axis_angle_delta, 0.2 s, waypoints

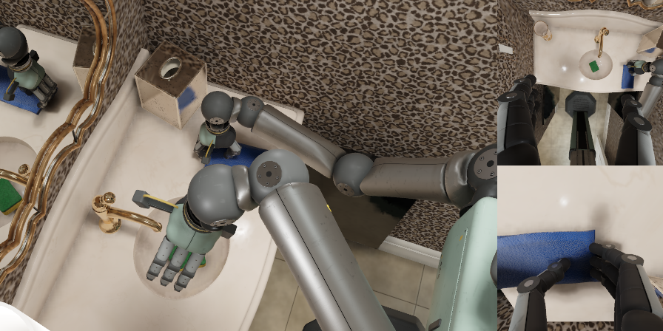R 665 -321 895, 0 0 -100, 100 7 0, 30, tips 0 -25 145, 23 23 146, 0 23 147, -23 22 146. L 578 80 1426, 26 0 -97, 0 -100 0, 126, tips 0 76 145, 23 -74 147, 0 -74 147, -23 -74 147. Camera 423 346 2349, 10 -41 -91, -95 -31 4

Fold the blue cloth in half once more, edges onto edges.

right position: -0.1 0.0 -0.3; gripper: 3.0; thumb: 0.0 -0.1 0.0; index: 0.0 0.0 0.0; middle: 0.0 0.0 0.0; ring: 0.0 0.0 0.0
left position: 0.0 0.0 0.0
